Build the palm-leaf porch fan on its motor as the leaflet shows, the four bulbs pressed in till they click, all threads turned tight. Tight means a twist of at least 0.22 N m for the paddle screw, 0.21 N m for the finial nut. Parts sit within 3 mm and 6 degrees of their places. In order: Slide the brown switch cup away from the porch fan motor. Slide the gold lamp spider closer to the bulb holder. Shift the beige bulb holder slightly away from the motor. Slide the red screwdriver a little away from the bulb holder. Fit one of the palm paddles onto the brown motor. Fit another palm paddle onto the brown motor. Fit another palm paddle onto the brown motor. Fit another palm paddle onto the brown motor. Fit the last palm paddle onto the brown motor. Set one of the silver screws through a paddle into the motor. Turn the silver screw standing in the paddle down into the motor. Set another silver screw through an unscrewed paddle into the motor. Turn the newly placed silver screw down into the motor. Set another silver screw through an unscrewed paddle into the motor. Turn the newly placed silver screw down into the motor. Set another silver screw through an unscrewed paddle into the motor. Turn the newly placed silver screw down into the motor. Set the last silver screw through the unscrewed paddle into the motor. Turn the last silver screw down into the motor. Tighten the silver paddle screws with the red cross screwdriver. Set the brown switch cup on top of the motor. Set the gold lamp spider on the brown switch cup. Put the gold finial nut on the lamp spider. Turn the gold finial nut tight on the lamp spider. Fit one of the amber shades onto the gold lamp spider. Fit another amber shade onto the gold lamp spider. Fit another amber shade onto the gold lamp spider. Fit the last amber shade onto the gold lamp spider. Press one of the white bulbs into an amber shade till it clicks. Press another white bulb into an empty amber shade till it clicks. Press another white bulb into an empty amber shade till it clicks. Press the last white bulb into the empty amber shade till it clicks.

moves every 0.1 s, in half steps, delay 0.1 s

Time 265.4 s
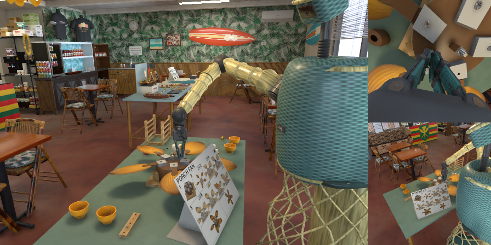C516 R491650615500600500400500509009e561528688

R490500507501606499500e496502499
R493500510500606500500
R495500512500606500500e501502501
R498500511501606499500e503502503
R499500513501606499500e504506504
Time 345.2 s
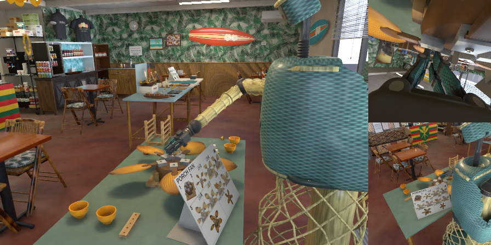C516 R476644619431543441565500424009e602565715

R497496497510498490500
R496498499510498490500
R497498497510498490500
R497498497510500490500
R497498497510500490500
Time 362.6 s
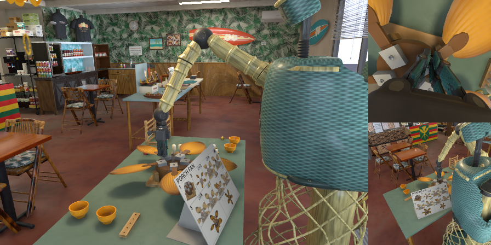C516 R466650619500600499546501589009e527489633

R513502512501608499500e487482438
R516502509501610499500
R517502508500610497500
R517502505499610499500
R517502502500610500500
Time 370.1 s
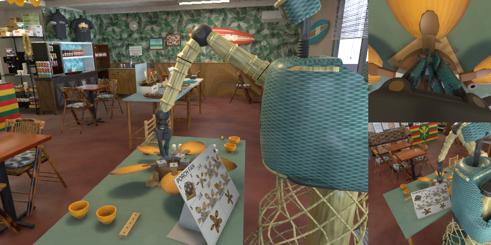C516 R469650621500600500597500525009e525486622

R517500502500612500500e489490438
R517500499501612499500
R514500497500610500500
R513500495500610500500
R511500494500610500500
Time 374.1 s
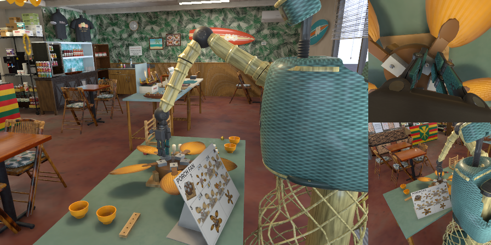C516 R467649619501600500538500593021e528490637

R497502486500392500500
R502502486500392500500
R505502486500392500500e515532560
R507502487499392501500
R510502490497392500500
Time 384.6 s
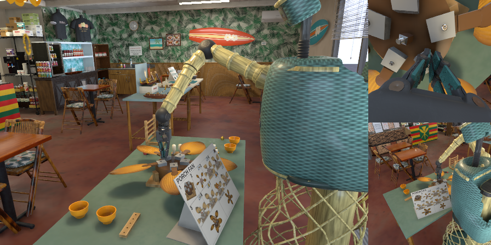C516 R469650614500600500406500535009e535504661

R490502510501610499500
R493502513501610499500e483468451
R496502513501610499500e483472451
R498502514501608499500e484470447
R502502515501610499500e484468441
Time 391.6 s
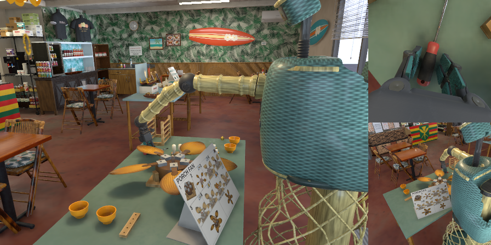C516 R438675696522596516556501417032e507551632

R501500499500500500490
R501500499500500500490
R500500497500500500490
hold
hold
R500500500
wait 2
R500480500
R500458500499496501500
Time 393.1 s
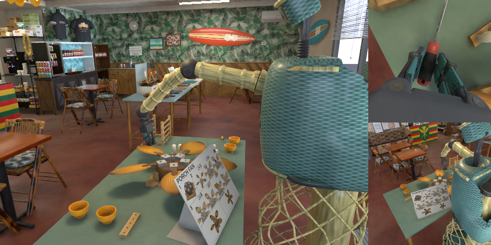C516 R439654694510599513579500439032e515519638

R517418470468412511500
R520426464465410505500
R523434458465412500500
R530440454466412496500
R534442449466410490500e537508554
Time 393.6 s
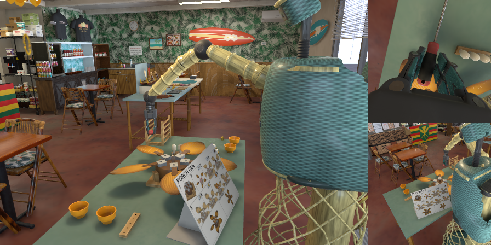C516 R444633685503599486598500517032e534504660

R539448443468412484500e517512529
R543452439471412478500e496514504
R546458433476410473500e481508479
R548462428482410469500e469500460
R554468422486410468500
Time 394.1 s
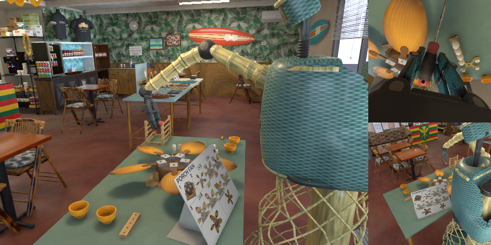C516 R456620669537590477552500585032e534505660

R555472420492412465500
R558472420499410463500
R557472419502410463500e467462409
R555472420509412464500e475454403
R555472420514412467500e479446390
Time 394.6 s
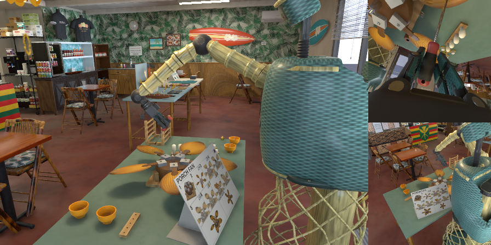C516 R471613647566572520471500596032e526495638

R556470413519412471500e489436377
R559474407523414475500e497436369
R556482410528414479500e499444360
R550492423529414483500e501458358
R540512436528422488500e497480366
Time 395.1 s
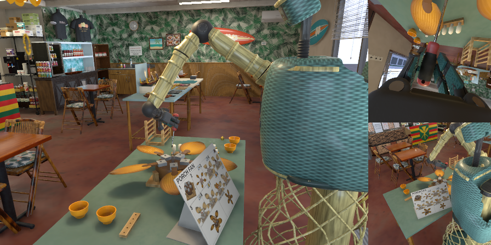C516 R486606624537547580410498543032e525479602

R531530449522436494500e489504383
R516536471513462495500
R505534488504486498500
R500520500
hold
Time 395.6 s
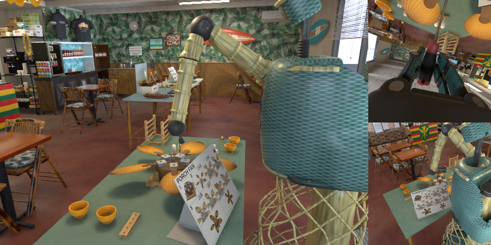C516 R491614615504533594400500504032e522482585

R501498499
hold
hold
R501506501
R503512503
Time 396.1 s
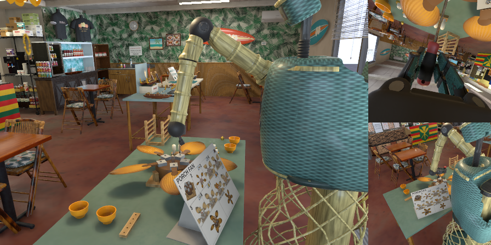C516 R491614615504533594400499505032e521483585

R503512500
R500510497500502500500
R499508499500512500500
R497508500497522500500e488518524
R497506500497528500500e490516531
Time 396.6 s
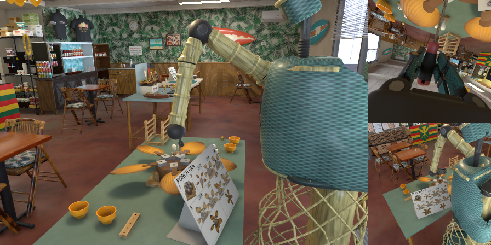C516 R491616615510532594401499511032e519486585

R499506501497530500500
R499506501499528501500
R499506501499530501500
R499506501499530501500
R499506501499530501500e490520531
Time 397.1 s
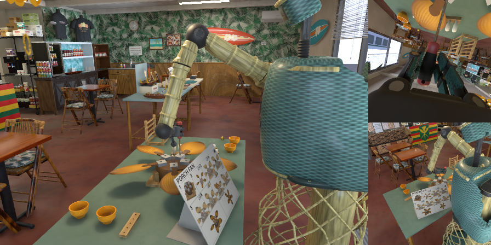C516 R490616616534532588407499536032e516491591

R499506501499528501500
R500506503499528501500
R499506501497522503500
hold
hold
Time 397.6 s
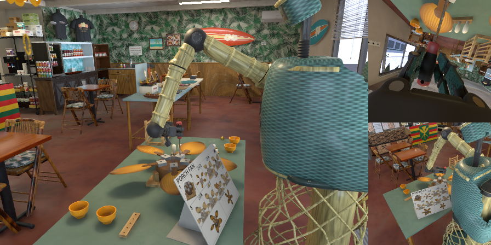C516 R490616616548532582414500550032e515493594

R503498500500500503500
R504492498499490501500
R507482490499480501500
R513476474499474501500e519464471
R528478444500466500500e522462453
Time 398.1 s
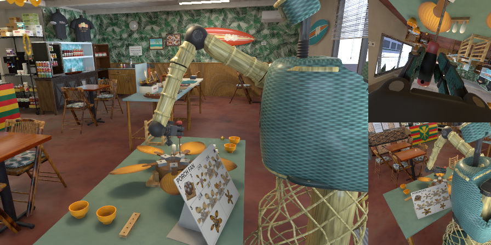C516 R491614615539533586409499541032e518488590

R538486421500462500500e523466437
R540494419501460499500e513482466
R532500434500462500500e504494484
R519512465500476500500e498502487
R507518487500488500500
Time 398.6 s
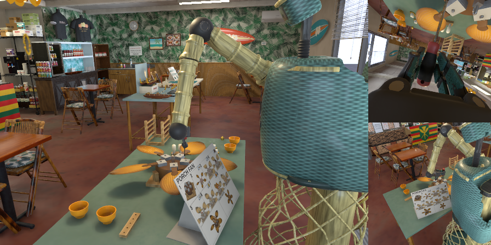C516 R500612596506533594400499507032e521483581

R500512494
hold
hold
R501500501
hold
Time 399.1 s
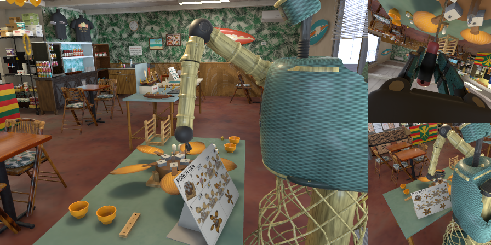C516 R500614596504533594400499504032e521484580

hold
R500506503499500499500
R500512506497500497500
R499514504
R499512501
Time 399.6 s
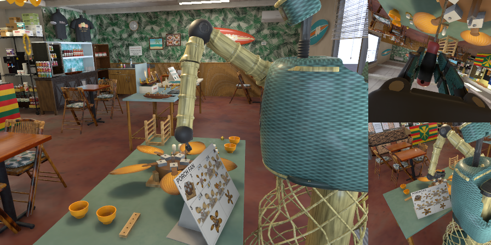C516 R500616596504534594400500504032e520485581

R500508500500510500500
R499508501500520500500
R496508502499526499500e487520526
R497508503497530500500
R500506503499530501500
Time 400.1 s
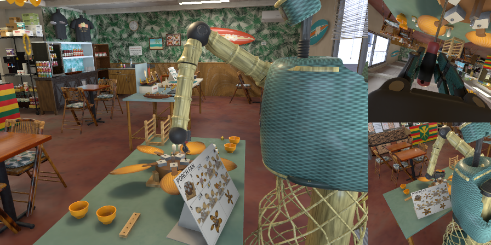C516 R499616596519533592402501520032e517489584

R499506501499530501500
R499506501499530501500
R497506503499530501500e488520530
R499506501499528501500
R500506503499524501500
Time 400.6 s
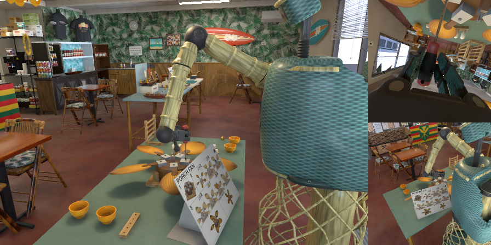C516 R499616597543534584411500546032e515493590

R500506503499514501500
hold
hold
R500506500499512501500
R499506501500518500500
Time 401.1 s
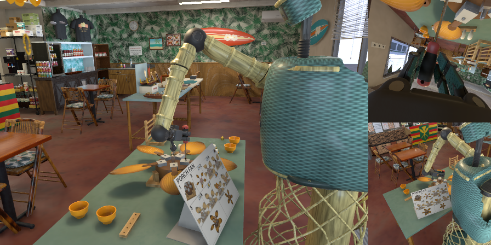C516 R498616597550534580415500553032e514494592

hold
R501506501499506501500
hold
hold
R500506503499512501500
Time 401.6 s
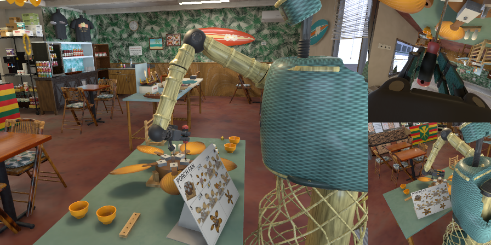C516 R498616597554533577418500557032e514495592

R500506503499518501500
R500506503499518501500
hold
hold
hold
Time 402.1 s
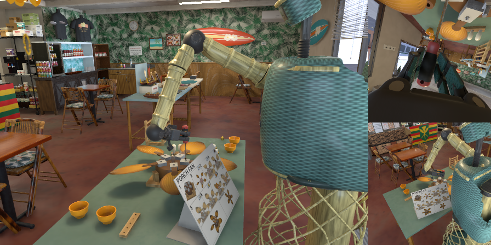C516 R498616597559534574421501562032e514495594

R501500499500498503500e502498504
R501494499500488503500
R493484493499482501500
R480476481500478500500
R460480460501474501500
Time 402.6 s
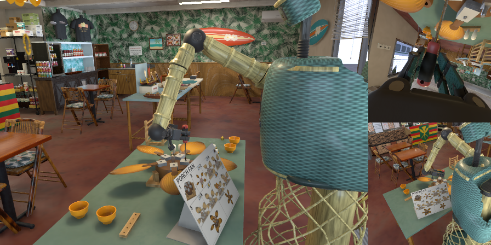C516 R497614596551534579416500554032e515492591

R441486443501468501500e501500443
R440494441500464500500
R452502452500466500500
R472510471500478500500
R488516489500488500500
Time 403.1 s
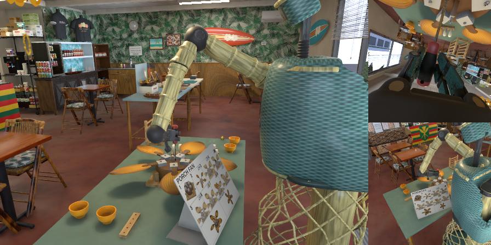C516 R484612583526534590404500528032e515493577

R496514499
hold
hold
R503498500
hold
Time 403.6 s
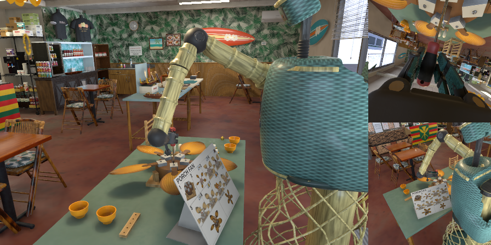C516 R483614582523534591403500525032e515494576

R503506500
R503510500
R503512500500502500500
R500510500500504500500e492512512
R500508500499512499500e489516517
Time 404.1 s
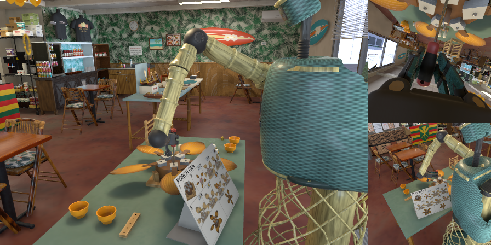C516 R483616582524534591403499526032e514496576

R499508501499522499500
R499508501499528499500
R499506501499530499500
R500506503499530501500
R500506503499528501500
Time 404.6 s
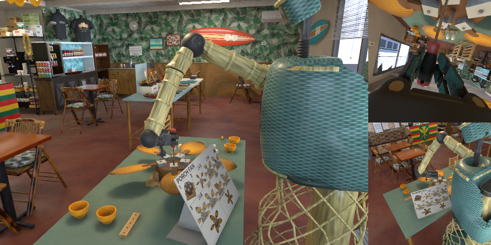C516 R482616582544534583412500547032e511501581

R500506503499528501500e488522530
R499506501500528500500
R499506501500528500500
R500506503499524501500
R501506501499516501500
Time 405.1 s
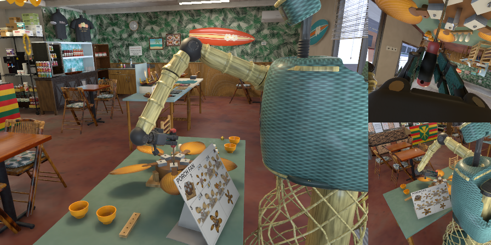C516 R482616583563534570425500567032e509505586

R501506501
hold
hold
R501506501500510500500
R500506503500516500500
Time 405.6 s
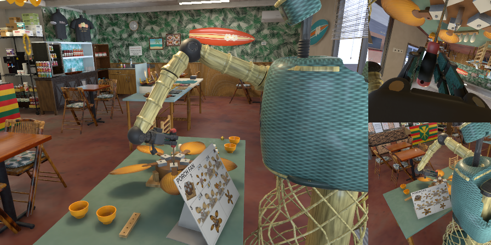C516 R482616583565534567428500570032e509506587

hold
R501506501500506500500
hold
hold
R500506503500512500500
